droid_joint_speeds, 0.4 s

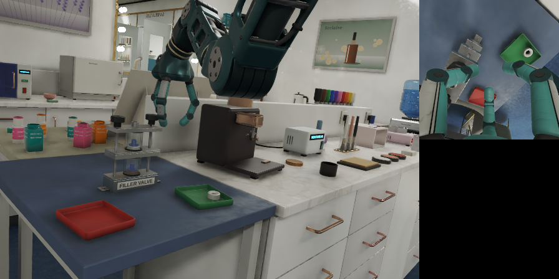R joints 54 33 87 16 -84 158, 415 -403 1056, 0 0 -100, -88 47 0, 46, tips 0 -27 150, 29 17 153, -30 17 153. Torso joints 814. Camera 104 344 1160, 26 -95 -18, -95 -28 11

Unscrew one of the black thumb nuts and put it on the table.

[-0.06, 0.09, -0.15, -0.07, 0.09, 0.07, 0.63, 0.000, -0.013, 0.003, 0.000, 0.000, 0.000, 0.000, 0.000, 0.000, 0.000]
